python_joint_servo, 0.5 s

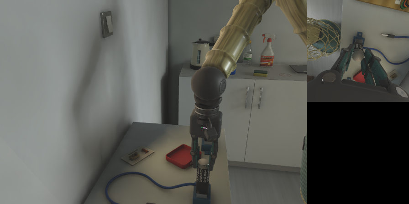R joints 145 -11 65 104 -33 -55 158, 439 317 945, 0 1 -100, 97 24 0, 31. Torso joints 471. Camera 221 913 1391, 50 -77 -39, -85 -53 -3
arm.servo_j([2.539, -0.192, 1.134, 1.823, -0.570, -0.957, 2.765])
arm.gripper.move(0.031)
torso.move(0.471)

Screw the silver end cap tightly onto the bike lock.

arm.servo_j([2.575, -0.213, 1.109, 1.819, -0.517, -0.944, 2.908])
arm.gripper.move(0.021)
